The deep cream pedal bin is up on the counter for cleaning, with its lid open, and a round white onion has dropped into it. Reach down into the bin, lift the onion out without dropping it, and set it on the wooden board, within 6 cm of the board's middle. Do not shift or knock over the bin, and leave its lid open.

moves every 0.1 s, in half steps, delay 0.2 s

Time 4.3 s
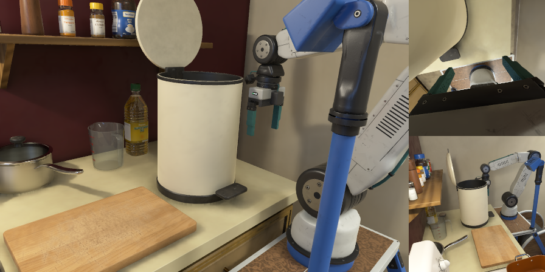C517 R550561466500600500574500568110

hold
R501488497
R503472492
R502452486
R503436481
R500422480500498500500
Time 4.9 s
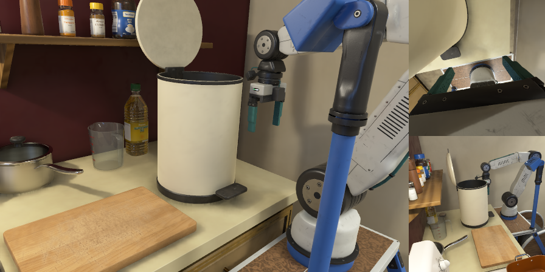C517 R551557465500600500574500567110

R497410479
R491404480499498498500
R483402481501498497500
R466408489502498499500
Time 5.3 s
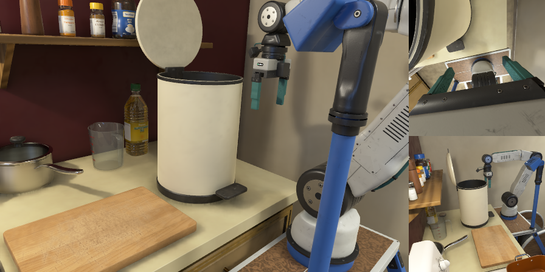C517 R550538461500600500573500568110

R451416498500496500500
R432432509499496498500
R415452520501496497500
R406474529
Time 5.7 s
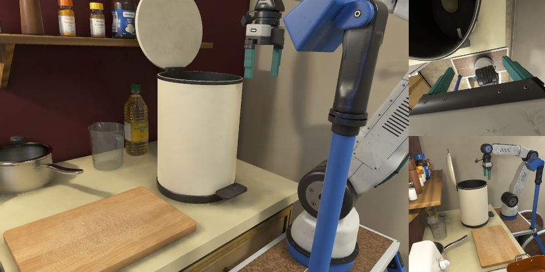C517 R542518459501600501571498570110

R402490535500498500500
R403502537500498500500
R403510539502498499500
R412512534
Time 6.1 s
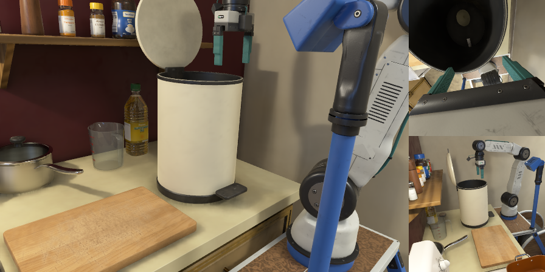C517 R521513465503600502570497571110

R423514530500498500500
R439512525
R452512521
R471506513
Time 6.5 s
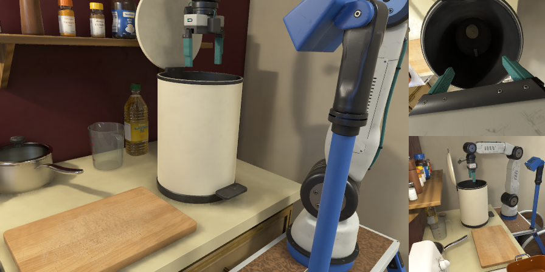C517 R502516472504600502569496572110

hold
hold
hold
R500504500
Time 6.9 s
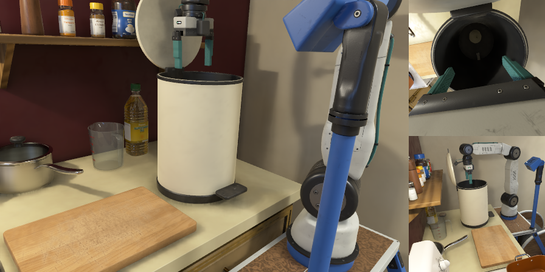C517 R497517475503600502569496572110

R503518501
R503534501
R504550500
R505564502
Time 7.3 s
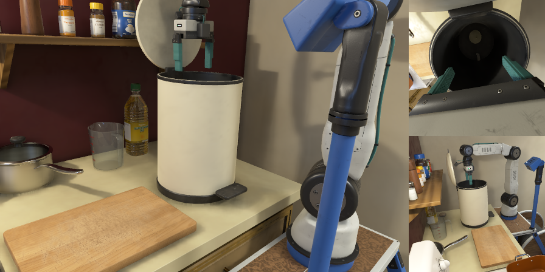C517 R498520475503600502569496572110

R507578501
R507590501
R507594501
R505596502499498498500
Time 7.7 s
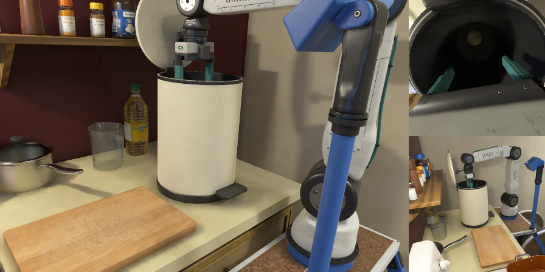C517 R499535475503600502569496572110

R503596503
R501596502497500499500
R500592500
R496586500
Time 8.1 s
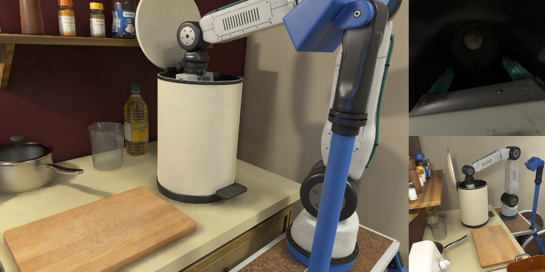C517 R500557476504600502568496573110

R496574500
R496562500
R496544500
R498530501
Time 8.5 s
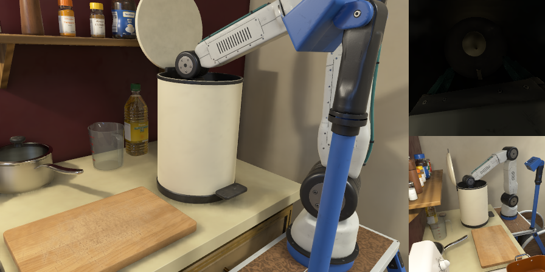C517 R499575476505600501568496573110

R498514501
R500504500
hold
hold
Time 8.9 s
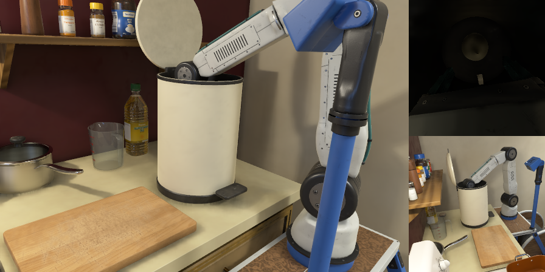C517 R498581476504600501568496573110

R495516504
R493534510
R490548513
R489552514
R488552512
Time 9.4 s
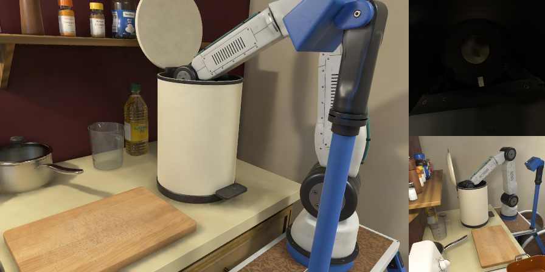C517 R498585477505600501568496573110

R491546510
R494534507
R497522503
R500512500
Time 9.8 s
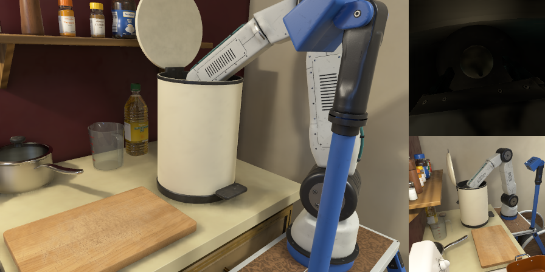C517 R495596480505600501569496573110

R500504500
hold
hold
R500500500500500500460
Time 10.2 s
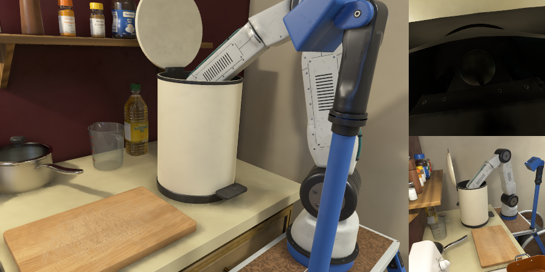C517 R495599480504600501568496573110

R500500500500500500460
R500500500500500500460
hold
R500500500500500500485
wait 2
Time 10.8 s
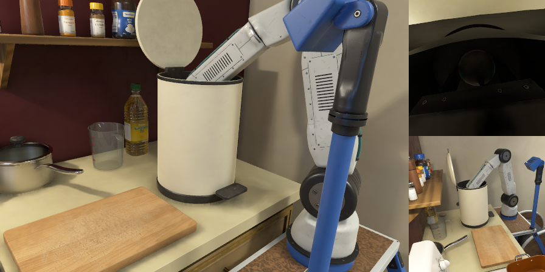C517 R495599480504600501568496573073

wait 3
R503484497
R506468493
R509452490
R510438489
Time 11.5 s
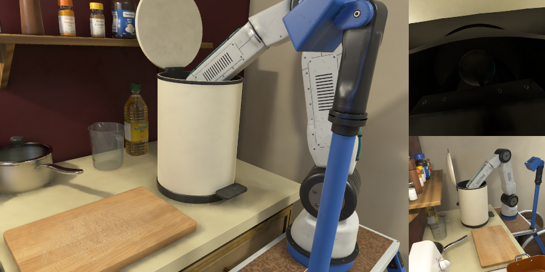C517 R495598480505600501569496573073

R510422489
R510410489
R512402488
R510396489
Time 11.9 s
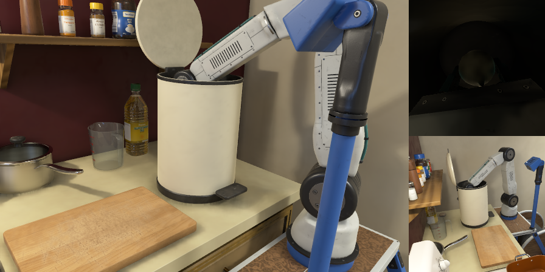C517 R497585477504600501568496573073

R507394490
R505394491
R504396489
R501396487
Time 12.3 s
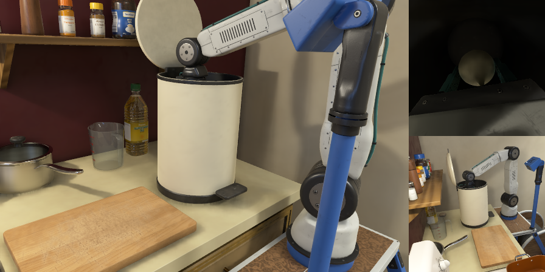C517 R499562475504600501568496573073

R496396482
R494400476
R488402468
R480406461
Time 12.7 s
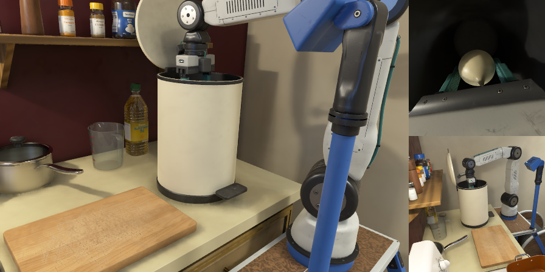C517 R499539472504600501568496573073

R469416450
R462430438
R452448427
R445466421
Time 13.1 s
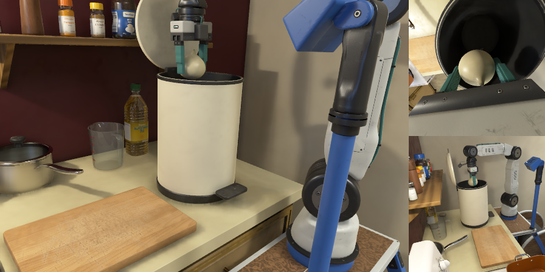C517 R495518463504600501568496573073

R439492418
R439514418
R442538423
R447556430
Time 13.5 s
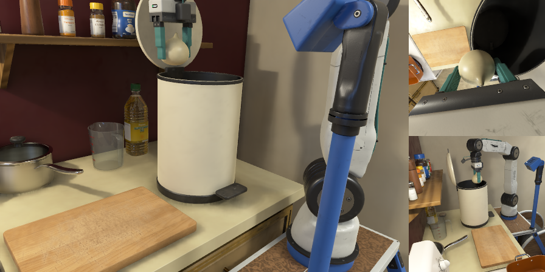C517 R484510446505600501568496573073

R453570438
R457578443
R459584448
R462588453
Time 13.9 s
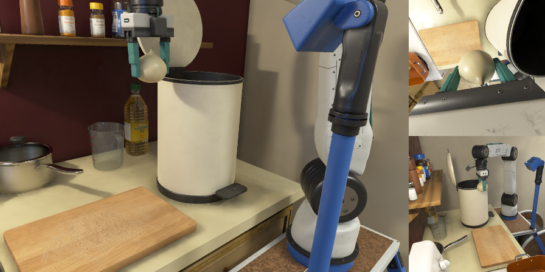C517 R472521430505600501568496573073

R466592458
R469592459
R472594462
R472596466
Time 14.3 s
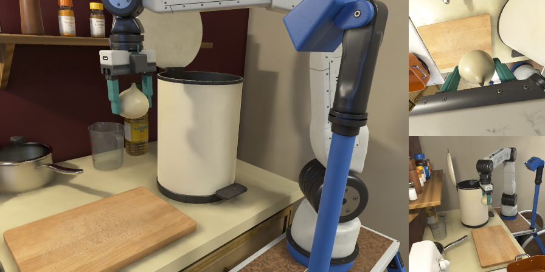C517 R463541419505600501568496573073

R475594468
R475596469
R476596471
R480596474
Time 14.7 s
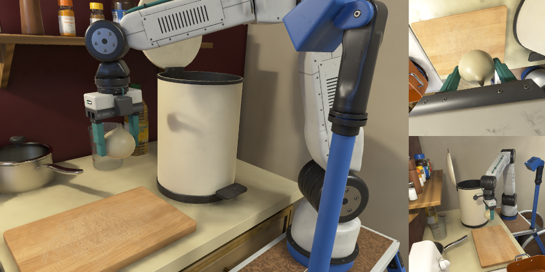C517 R457562411505600501568496573073

R484590479
R488580483
R491566491
R495554494
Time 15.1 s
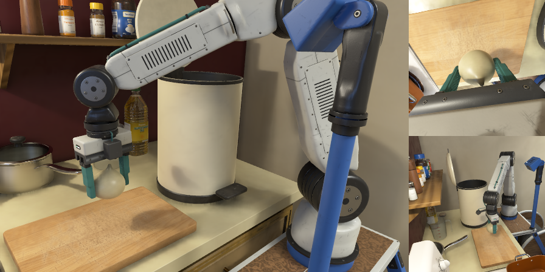C517 R453584405505600501568496573073

R498540496
R499524498
R500510500
hold
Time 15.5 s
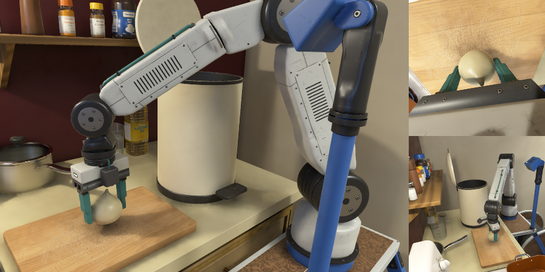C517 R451596403505600501568496573073

hold
hold
R500500500
R500504500
R500508500
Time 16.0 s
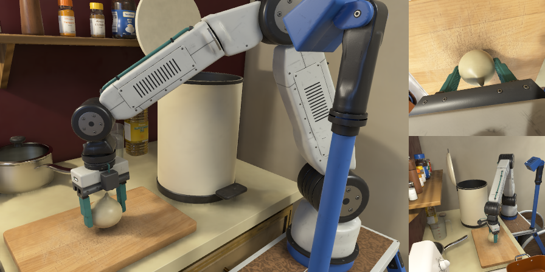C517 R451598403504600501568496573073

R500510500
R500510500
R500508500
R500498500
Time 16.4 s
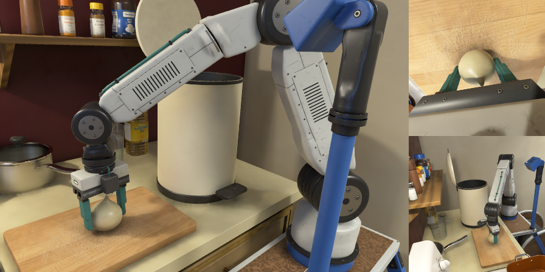C517 R451600403504600501568496573073

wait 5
R502500499500500500537
hold
hold
hold
hold
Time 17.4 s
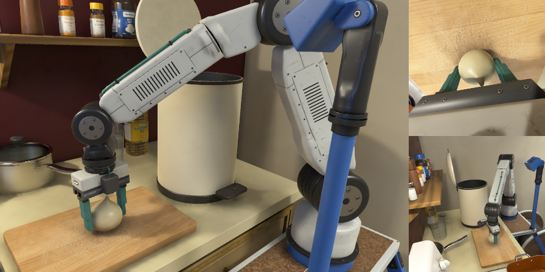C517 R451600403504600501568496573073

hold
R500496500
R498478501
R498456501
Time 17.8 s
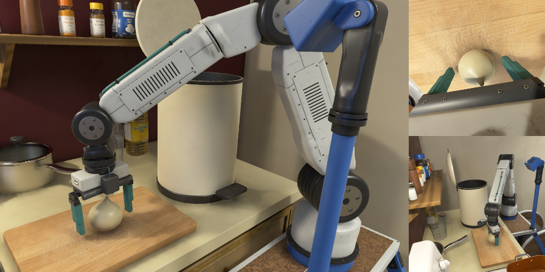C517 R451600403505600501568496573110

R498434501
R496416500
R495406498
R497406497
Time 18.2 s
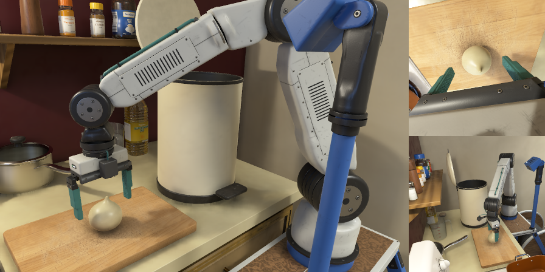C517 R451588403504600501568496573110

R497420499
R498444501
R498472501
hold
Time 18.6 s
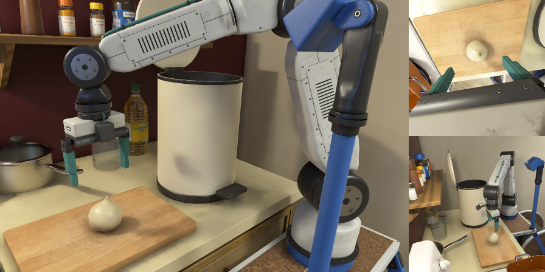C517 R450570403504600501568496573110

R500500500
hold
hold
hold
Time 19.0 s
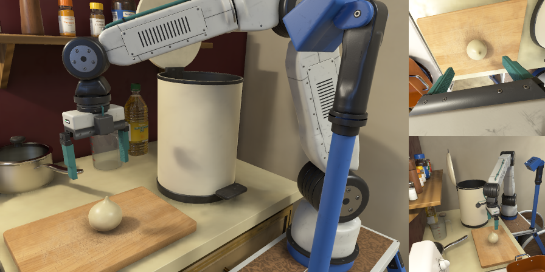C517 R450567403504600501568496573110

hold
hold
hold
hold
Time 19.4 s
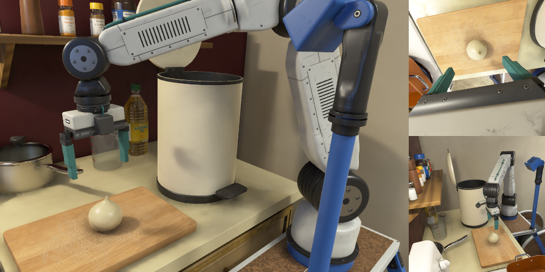C517 R450567403504600501568496573110

hold
hold
hold
hold
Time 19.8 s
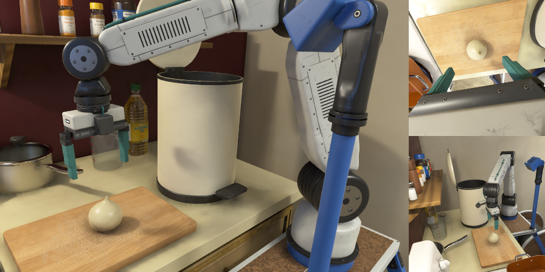C517 R450567403504600501568496573110

done
